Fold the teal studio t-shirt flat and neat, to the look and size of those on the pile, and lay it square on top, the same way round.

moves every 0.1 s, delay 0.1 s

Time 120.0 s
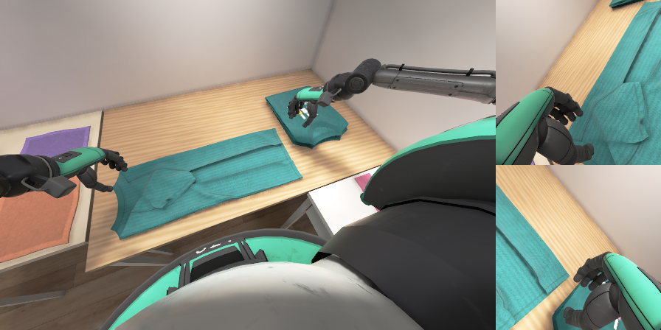C558 R548601361499600500435500576042t515518624i521575625m504576625r488576621l472578609e620529284 L413601302500600501484501401045t515484625i521423626m504423625r488423622l473421610e377535201 E480556

R501499500
hold
Rt500498500i500502500m500502500r500502500l500502500 L502500500r500499500
R498501502500498500500 L508500501500502500500
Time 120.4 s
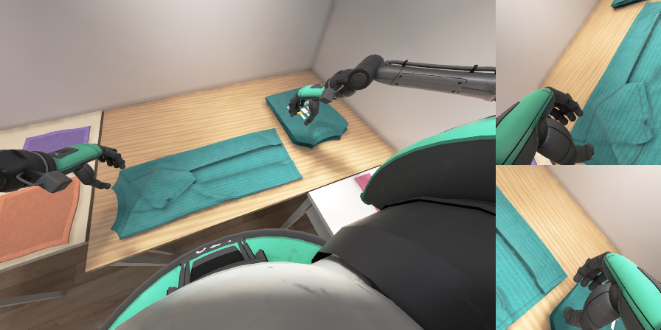C558 R548600362499600500435500576042t515518624i521575625m504576625r488576621l472578609e620529284 L412600303500600501484501401045t515484625i521423626m504423625r488423622l473421610e377535202 E480556

R496502505500496500500 L515500503500504500500
R495502507500494500500 L520501504500505500500
R495502508500494500500 L523501504500505500500e498503513
R494502509500493500500 L525501504500506500500
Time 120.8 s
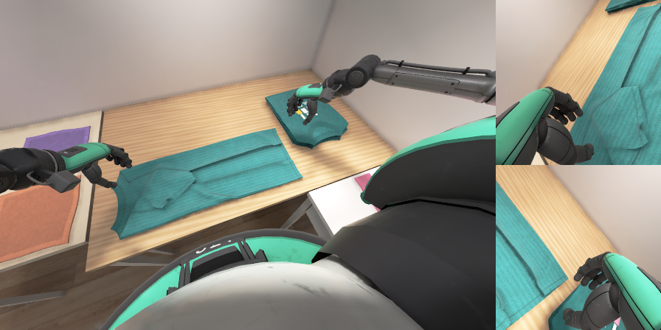C558 R547601364500600500431500573046t515517624i521577625m504577625r488578621l472579609e619533286 L418601304500600501479501402045t515484625i521423626m504423625r488422622l473421610e377537204 E480556

R494502509500493500500 L526500505500506500500
R493503509500493500500 L529503504500507500500
R493503509500492500500 L530502505500507500500
R493504509500491500500 L531502506500507500500
